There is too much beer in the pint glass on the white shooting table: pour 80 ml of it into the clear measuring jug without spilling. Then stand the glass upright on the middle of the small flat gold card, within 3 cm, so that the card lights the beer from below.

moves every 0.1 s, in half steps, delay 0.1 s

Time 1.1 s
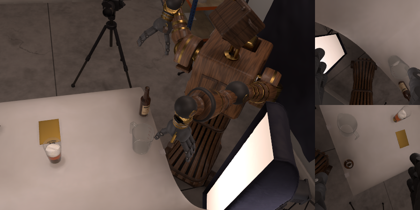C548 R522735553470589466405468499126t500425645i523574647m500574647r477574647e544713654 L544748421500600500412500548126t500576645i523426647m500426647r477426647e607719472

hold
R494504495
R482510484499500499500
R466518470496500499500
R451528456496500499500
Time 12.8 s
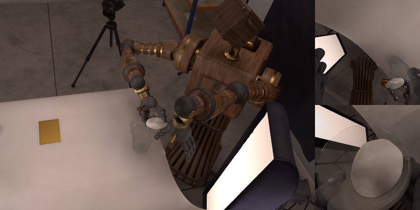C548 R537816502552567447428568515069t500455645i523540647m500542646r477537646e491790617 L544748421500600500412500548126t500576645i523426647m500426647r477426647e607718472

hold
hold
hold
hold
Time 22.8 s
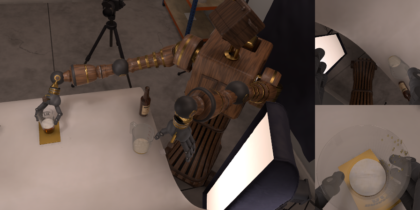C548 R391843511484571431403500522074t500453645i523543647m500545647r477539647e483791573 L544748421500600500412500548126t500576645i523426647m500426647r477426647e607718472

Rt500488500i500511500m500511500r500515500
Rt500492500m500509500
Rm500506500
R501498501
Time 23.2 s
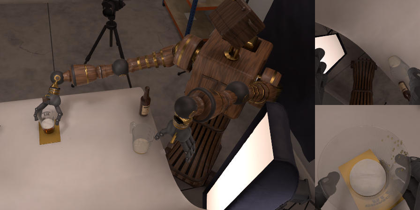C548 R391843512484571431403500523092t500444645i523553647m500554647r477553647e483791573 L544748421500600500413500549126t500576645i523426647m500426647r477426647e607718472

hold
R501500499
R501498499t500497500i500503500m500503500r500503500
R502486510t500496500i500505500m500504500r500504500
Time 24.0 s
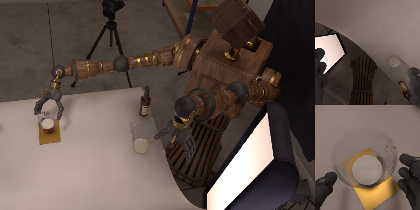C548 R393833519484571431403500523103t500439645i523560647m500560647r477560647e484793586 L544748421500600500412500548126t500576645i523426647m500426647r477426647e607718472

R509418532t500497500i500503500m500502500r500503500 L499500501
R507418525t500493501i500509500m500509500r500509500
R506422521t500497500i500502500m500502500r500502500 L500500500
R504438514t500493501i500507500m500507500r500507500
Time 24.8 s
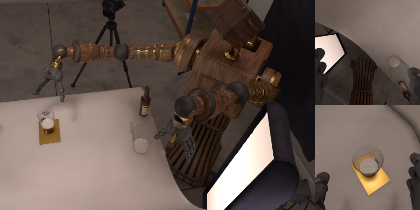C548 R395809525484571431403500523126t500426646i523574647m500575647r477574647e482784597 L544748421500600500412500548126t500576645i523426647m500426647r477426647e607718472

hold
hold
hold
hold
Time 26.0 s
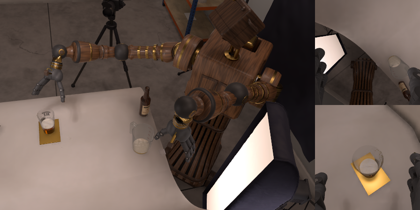C548 R395809526484571431403500523126t500424645i523574647m500575647r477574647e482784597 L544748421500600500413500548126t500576645i523426647m500426647r477426647e606720471

hold
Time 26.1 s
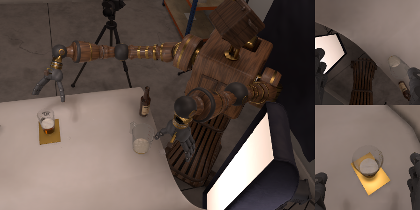C548 R395809526484571431403500523126t500424645i523574647m500575647r477574647e482784597 L544748421500600500413500548126t500576645i523426647m500426647r477426647e606720471

L504500498
hold
hold
L499498501
done
